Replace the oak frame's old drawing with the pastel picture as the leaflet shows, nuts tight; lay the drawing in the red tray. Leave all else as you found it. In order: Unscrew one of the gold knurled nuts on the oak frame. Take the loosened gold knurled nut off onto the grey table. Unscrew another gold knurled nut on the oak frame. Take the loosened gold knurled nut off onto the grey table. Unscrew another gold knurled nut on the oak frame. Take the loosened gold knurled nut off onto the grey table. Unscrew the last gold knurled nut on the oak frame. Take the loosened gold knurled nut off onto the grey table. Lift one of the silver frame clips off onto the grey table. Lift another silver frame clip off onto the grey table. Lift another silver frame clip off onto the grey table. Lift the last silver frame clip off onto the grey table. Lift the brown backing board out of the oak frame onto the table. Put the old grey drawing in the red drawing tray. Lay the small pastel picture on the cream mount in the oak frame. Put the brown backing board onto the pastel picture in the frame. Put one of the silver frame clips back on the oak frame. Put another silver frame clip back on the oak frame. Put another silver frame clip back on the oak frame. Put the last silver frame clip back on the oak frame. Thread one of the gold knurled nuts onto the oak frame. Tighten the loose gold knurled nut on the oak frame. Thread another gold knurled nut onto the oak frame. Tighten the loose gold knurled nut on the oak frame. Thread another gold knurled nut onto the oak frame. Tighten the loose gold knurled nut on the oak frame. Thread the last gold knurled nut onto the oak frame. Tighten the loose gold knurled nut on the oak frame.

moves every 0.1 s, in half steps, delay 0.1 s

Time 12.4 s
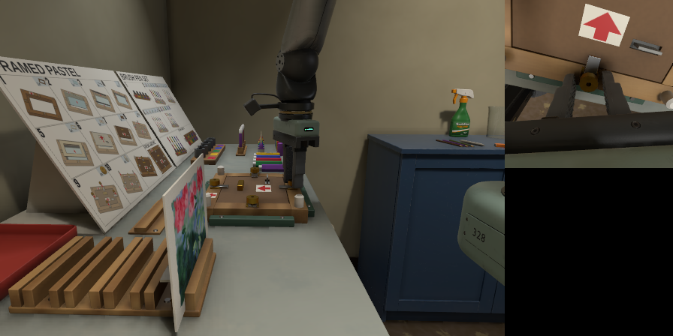C513 R522546409500600500479500598030e544412364

R501500502500614500500
R500500500500610500500
R500502500499588498500
R500500500502560499470
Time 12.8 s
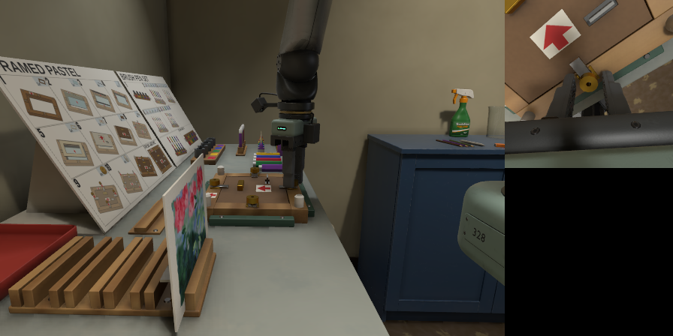C513 R522546409500600500562500579030e537415358

R500500500502530499500
hold
hold
hold
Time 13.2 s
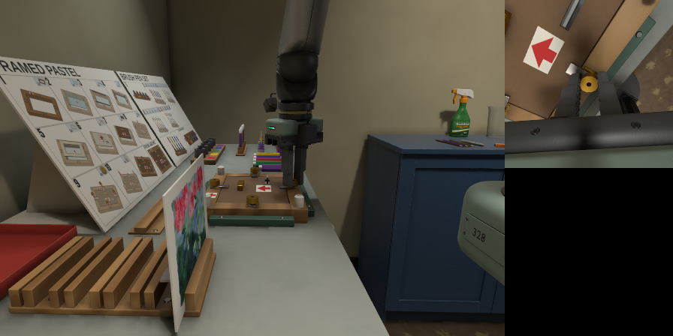C513 R522546409500600500581500558019e534416355

hold
R500500500500450500500e521492518
R500500500500402500500
R500500500498386501500
R500500500498384501500
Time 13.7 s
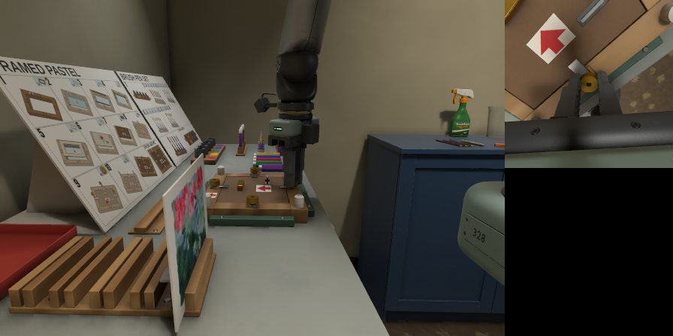C513 R522546409500600500554500584018e538414358

R500500500500386500500
R500500500500386500500
R500500500500386500500
R500500500500386500500
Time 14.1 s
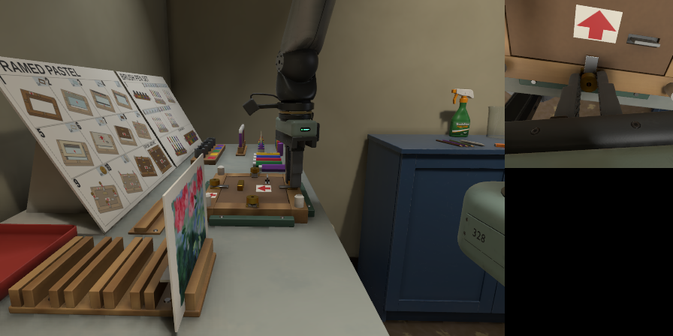C513 R522546409500600500469500595018e544412364

R500500500500384500500e535496532
R501500502500384500500
R501500502500386500500
R500500500500386500500
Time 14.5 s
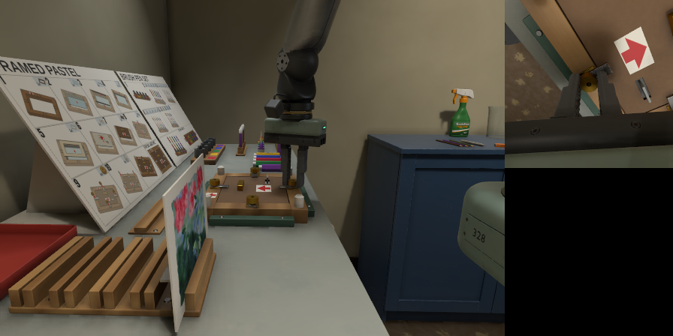C513 R522546409500600500406500535018e552411370

R500500500500386500500
R500500500499386498500
R498500501499386498500
R498500501500386500500
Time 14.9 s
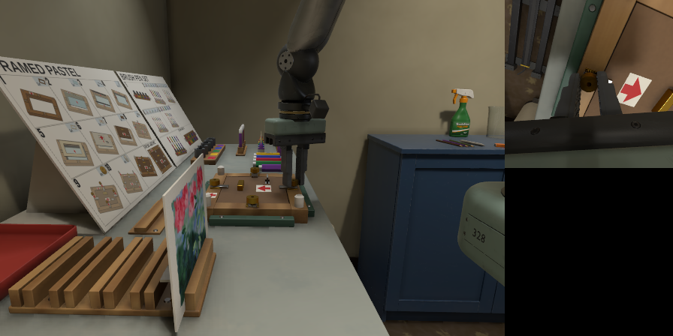C513 R522546409500600500414500450018e558411376

R498500501500386500500e535506532
R500500500500386500500
R500500500498386501500
R500500500498386501500
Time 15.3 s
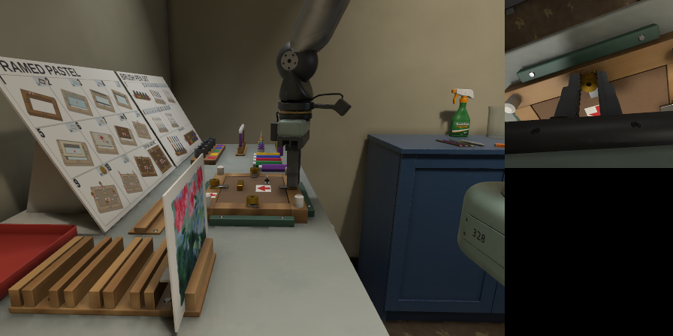C513 R522546409500600500484500401018e565412382

R500500500500384500500
R500500500500384500500
R500500500498386501500
R500500500498386501500
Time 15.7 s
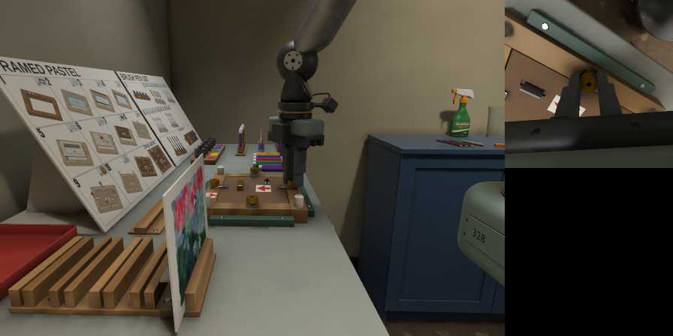C513 R522546409500600500567500426018e571415388

R500500500500386500500
R500500500500386500500e536522535
R499500498500386500500
R500500500500390500500
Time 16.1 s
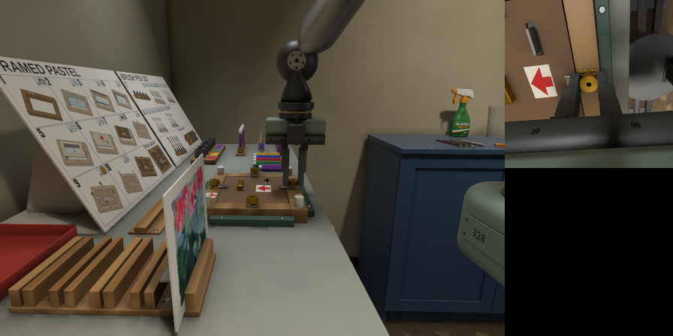C513 R522546409500600500600500505018e579419395

R500500500500412500500
R500500500498440501512
R500500500500470500500
R502500499500490500500
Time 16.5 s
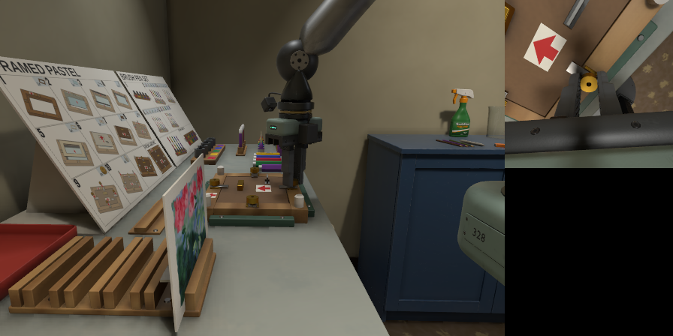C513 R522546409500600500575500566024e585423401

hold
R500500500500510500500
R500500500500550500500e488492490
R500500500500594500500
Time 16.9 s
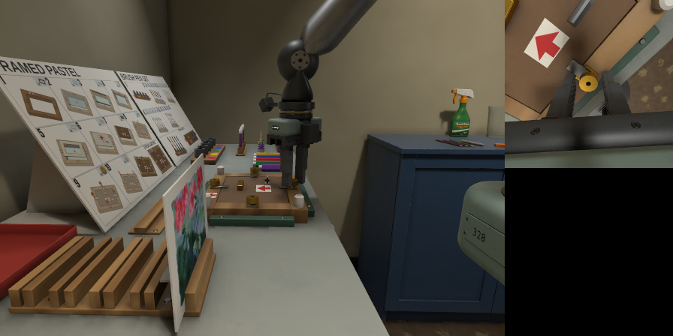C513 R522546409500600500574500568030e585423400

R500500500500612500500
R499500498500614500500
R500500500500614500500
R500500500500614500500
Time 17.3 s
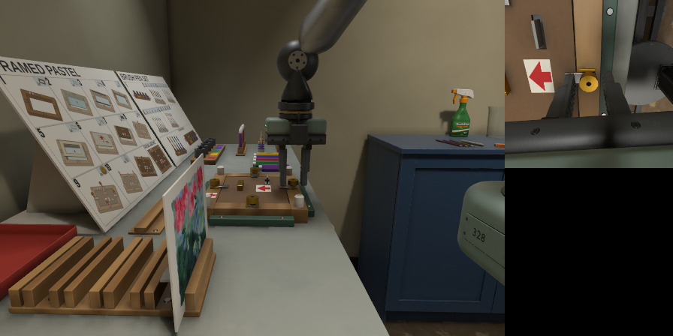C513 R522546409500600500600500495030e578418394

R500500500500616500500
R500500500500614500500e471488475
R500500500499614498500
R500498500499614498500
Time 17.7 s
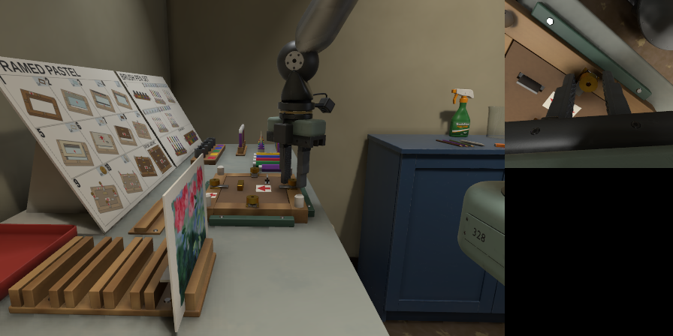C513 R522546409500600500559500419030e571414388

R500500500500614500500
R500500500500616500500
R500500500500614500500
R500500500500614500500
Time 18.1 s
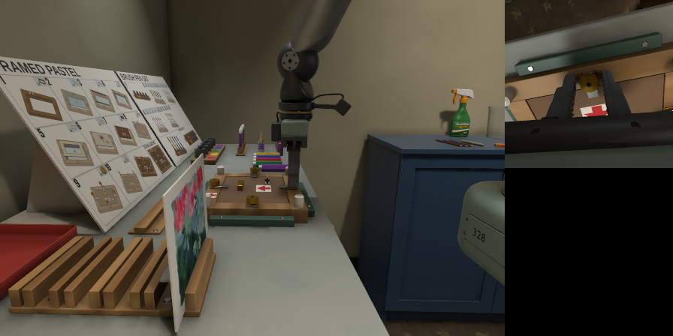C513 R522546409500600500474500403030e564412382

R500500500500614500500
R500500500500614500500e474498475
R500500500499614498500
R500500500499614498500
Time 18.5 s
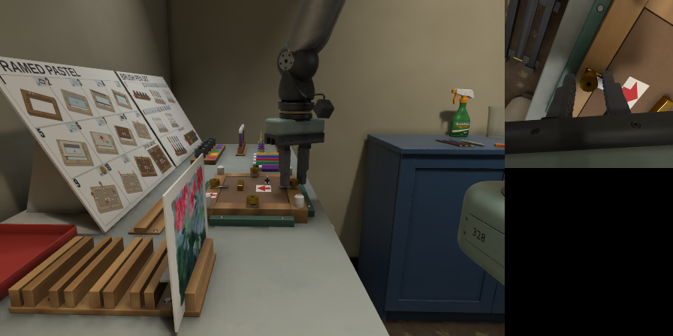C513 R522546409500600500409500459030e557411376

R499500498502614499500
R500500500502614499500
R500500500500614500500e477502478
R500500500500614500500
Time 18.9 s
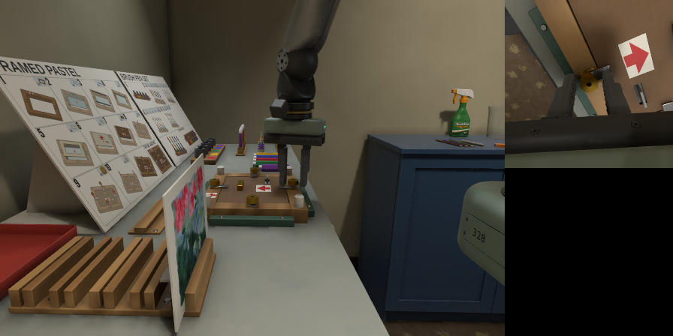C513 R522546409500600500411500545030e550411369

R500500500500614500500
R500500500500614500500
R501500502500614500500
R500500500502614499500
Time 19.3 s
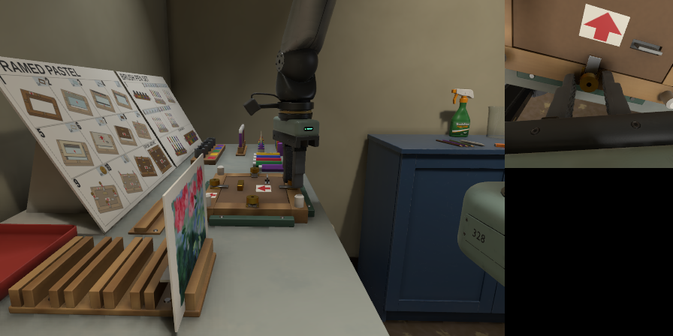C513 R522546409500600500479500598030e544412364

R500500500502614499500e470508473
R500500500500610500500
R500500500500588500500
R499500498500560500470
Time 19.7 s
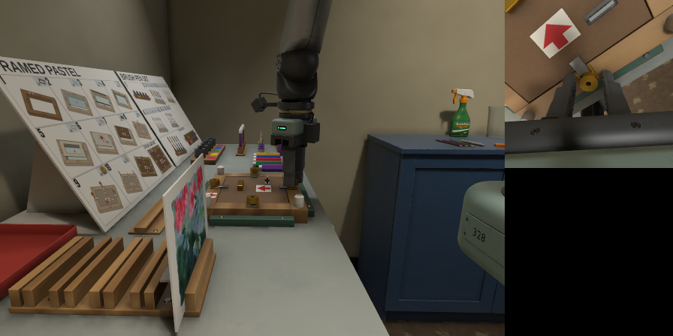C513 R522546409500600500562500579030e537414358

R502500499500530500500
hold
hold
hold
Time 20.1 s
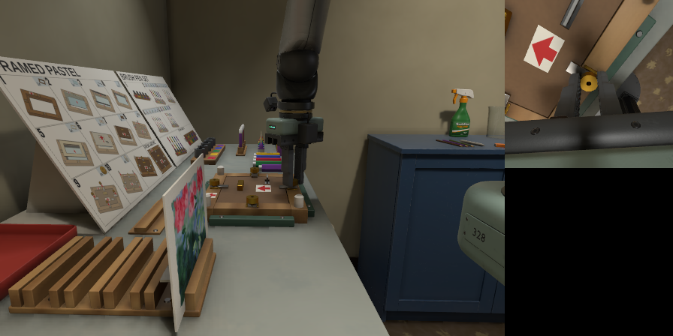C513 R522546409500600500581500558019e535415356

hold
R500502500500450500500
R500502500500402500500
R500502500500386500500
R500502500500384500500e536488533
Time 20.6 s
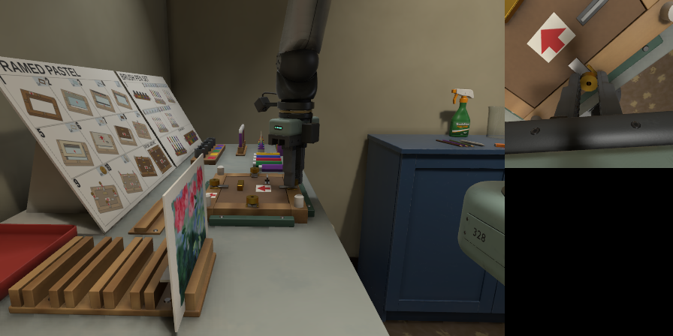C513 R522546409500600500554500584019e538414358

R500502500500386500500
R500502500500386500500
R500502500500384500500
R500502500498384501500
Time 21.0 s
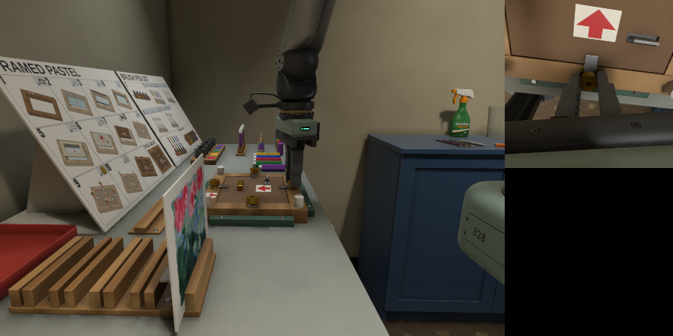C513 R522546409500600500469500595018e545412364

R500502500498386501500
R500502500500384500500
R500502500500384500500
R500502500500386500500e532500531
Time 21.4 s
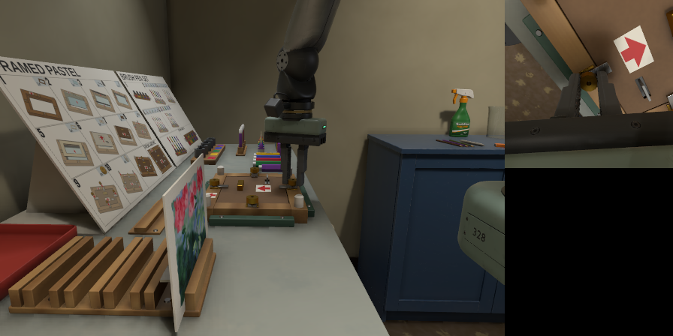C513 R522546409500600500406500535018e551411370

R500502500500386500500
R500502500500386500500
R500502500500386500500
R500502500500384500500
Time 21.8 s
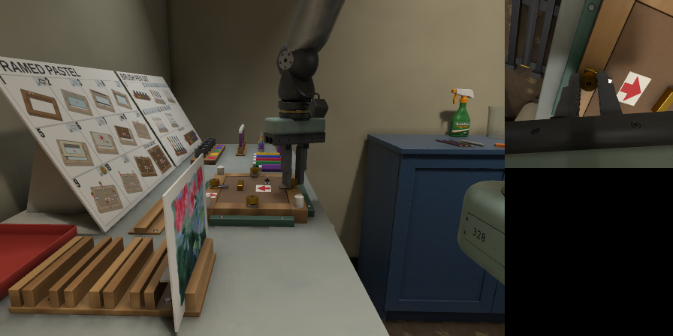C513 R522546409500600500413500450018e558411376

R500502500500384500500
R500502500500386500500
R500502500500386500500e535510532
R500502500500384500500
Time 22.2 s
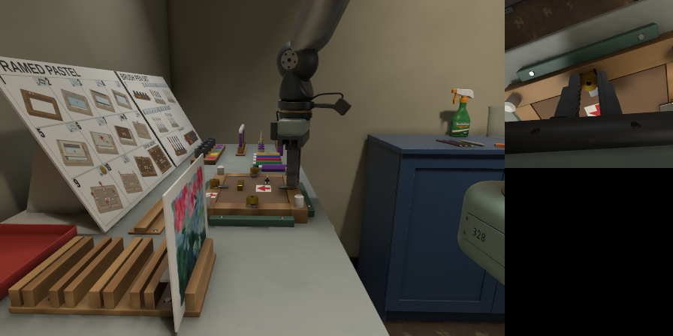C513 R522546409500600500484500401018e564412382

R500502500500384500500
R500502500500386500500
R500502500500386500500
R500502500500384500500
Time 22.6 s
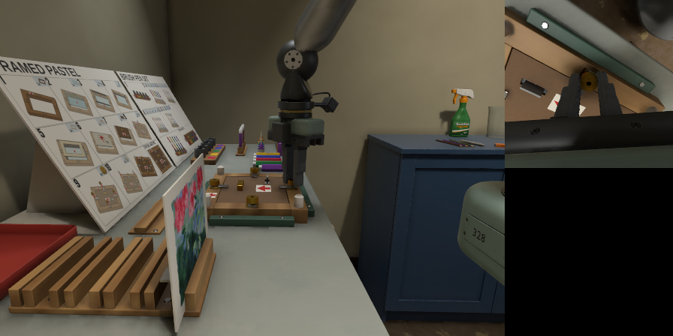C513 R522546409500600500567500426018e572415388

R500502500500384500500e536522535
R500502500500386500500
R500502500500386500500
R500502500500390500500
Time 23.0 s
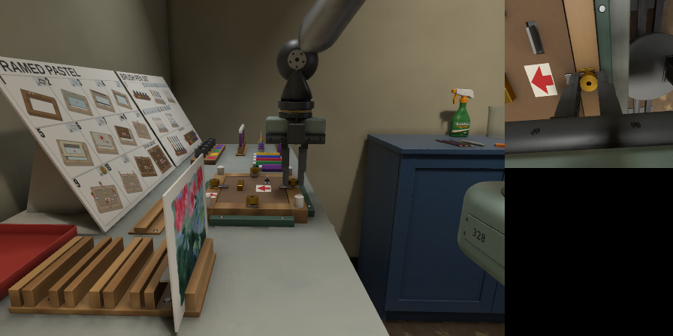C513 R522546409500600500600500505018e579419395

R500502500500412500500
R500502500500440500512
R500502500500470500500
hold
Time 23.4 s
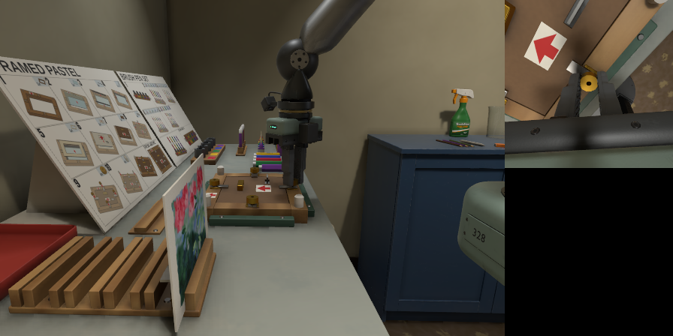C513 R522546409500600500575500567024e585423400

R500500500
R500500500500508500500
R500500500500548500500e492492493
R500500500500594500500
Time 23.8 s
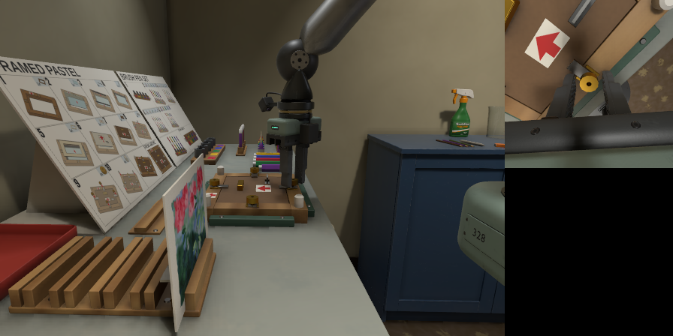C513 R522546409500600500574500567030e585423400

R500500500500612500500
R500498500500614500500
R500500500500616500500
R500500500500616500500
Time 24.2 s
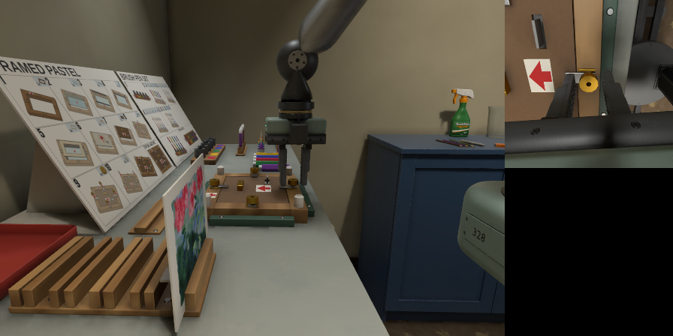C513 R522546409500600500600500495030e578418395

R500500500500614500500
R500500500500614500500
R500500500500614500500e473490474
R500498500500614500500
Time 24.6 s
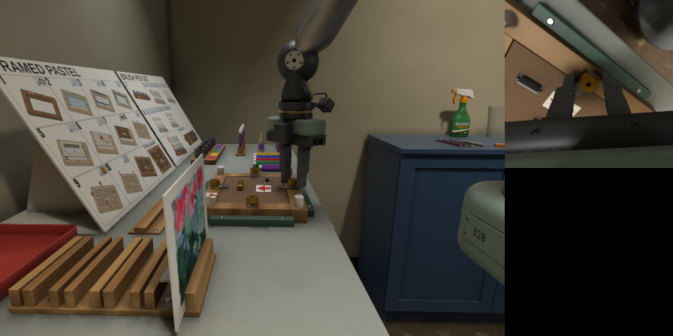C513 R522546409500600500559500419030e570414387

R502500499499614498500
R498500501500614500500
R498500501500614500500
R502500499500614500500
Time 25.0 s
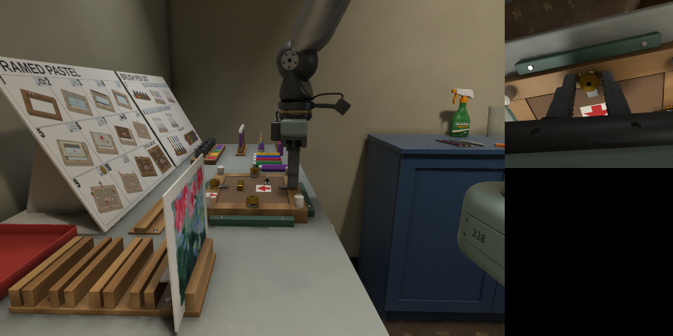C513 R522546409500600500474500403030e564412381

R500500500500616500500
R500500500500616500500
R500500500500614500500e475498477
R500500500500614500500
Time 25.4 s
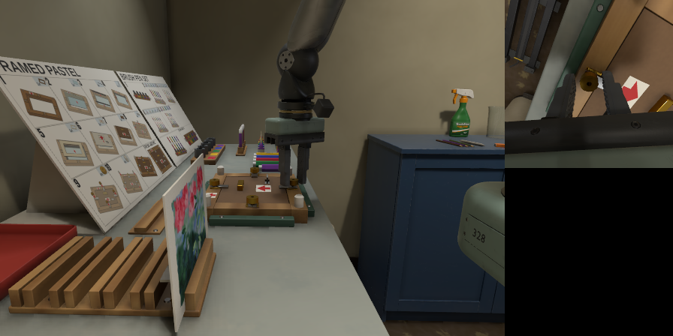C513 R522546409500600500408500460030e557411375

R500500500500614500500
R499500498500614500500
R502500499500614500500
R500500500500614500500
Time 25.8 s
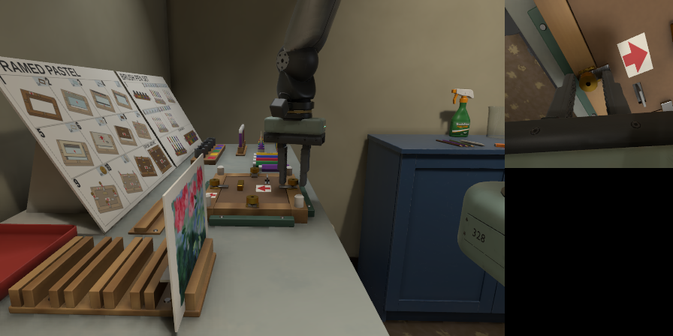C513 R522546409500600500411500545030e551411369

R500500500500614500500e473504478
R500500500500614500500
R500500500500614500500
R500500500500614500500
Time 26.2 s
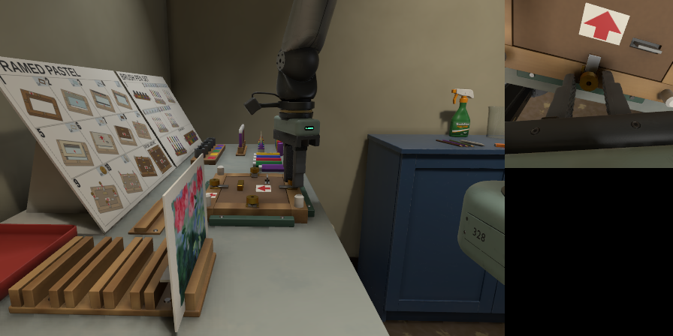C513 R522546409500600500479500598030e544412364

R500500500500614500500
R500500500500610500500e471512475
R500502500499586498500
R501500502500560500470
